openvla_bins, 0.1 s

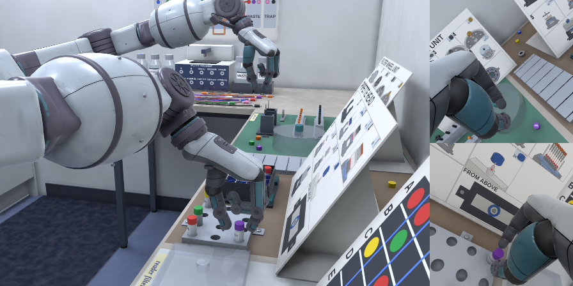R 42 138 739, 6 96 28, 95 3 -30, 12, tips 21 35 154, 23 81 155, 9 54 93. L 134 -176 1249, -1 95 30, -87 -16 47, 1, tips 21 -42 153, 24 -73 155, 9 -55 93. Camera 407, 0 -95 -30

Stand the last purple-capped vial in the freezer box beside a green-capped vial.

128 128 128 128 128 128 16 128 132 128 128 125 128 128 128 128 128 128 128 128 128 128 1 128 128 128 128 128 128 128 128 128
